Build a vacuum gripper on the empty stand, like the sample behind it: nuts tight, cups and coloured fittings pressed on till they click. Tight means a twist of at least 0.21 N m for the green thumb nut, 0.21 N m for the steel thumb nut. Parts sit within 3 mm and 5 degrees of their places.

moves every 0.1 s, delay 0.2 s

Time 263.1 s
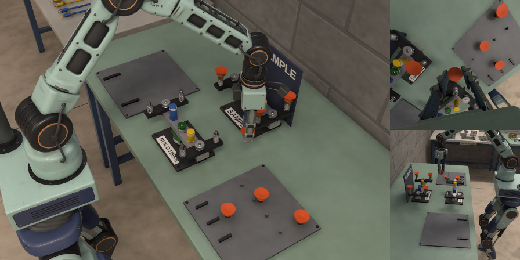C546 R527731481501600500500500400040e450619470

R461487542
R461487542
R459487543500500500500
R460487543
R461487542
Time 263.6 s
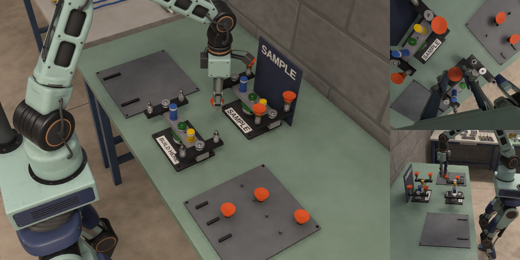C546 R507725503501600500499500400040e434612472

R466489537500501501500
R469493534
R476503525
R483512518
R492515509
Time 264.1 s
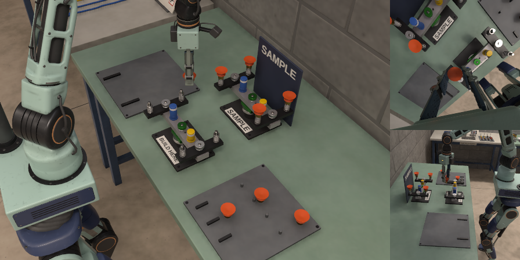C546 R486720524501600500498500400040e425611475

R498513503
R500508500
R500504500
R500502500
hold
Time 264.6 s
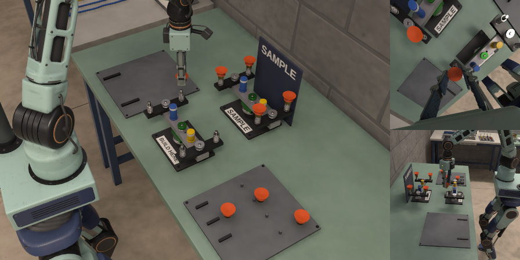C546 R484726527501600500498500400040e426612477

hold
R500500500
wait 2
R499504500
R498509500
R498510500
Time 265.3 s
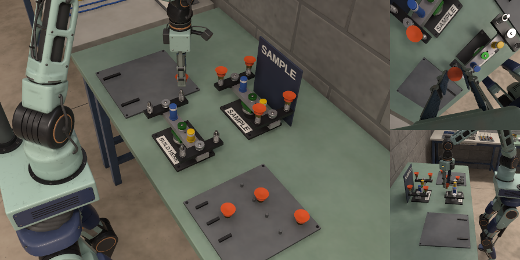C546 R484727527501600500498500400040e426612478

R498509500
R499506501
R500504500e498503504
R500505500
R499507500
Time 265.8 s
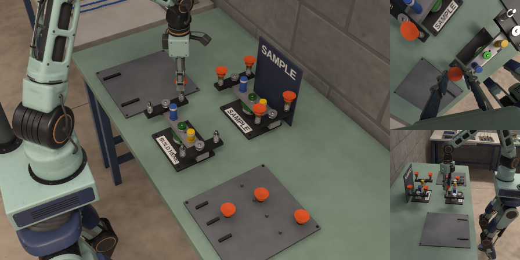C546 R483731527501600500498500400040e426614480

R500508500
R501507500
hold
hold
hold
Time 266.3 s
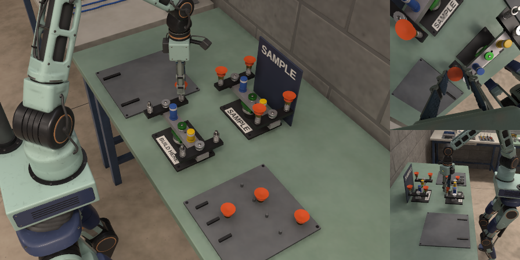C546 R483735527500600500498500400040e427615481

R499500500500500500490
hold
R500500500
hold
R500502500
R500506500
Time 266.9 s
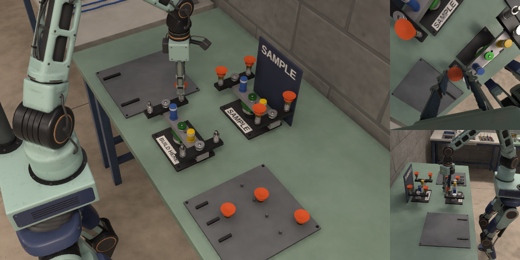C546 R483735527501600500498500400039e427615481

R500508500
R500511500
R500510500
R499504500
R500501500
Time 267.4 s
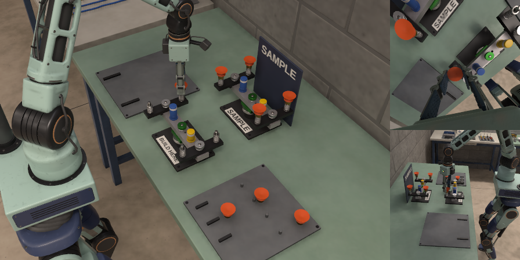C546 R483735527501600501498501400039e427615482

R500498500
R500496500
hold
hold
R500496500500500500512
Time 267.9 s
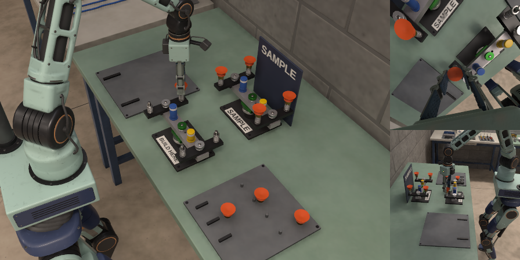C546 R483735527501600501498501400039e427615481

hold
hold
hold
R499497500
R500489499
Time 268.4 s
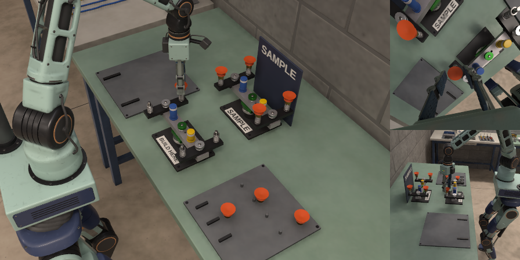C546 R483734527501600501498501400051e427614481

R502483492
R506482481500500500503
R511488467
R517497454
R519504446
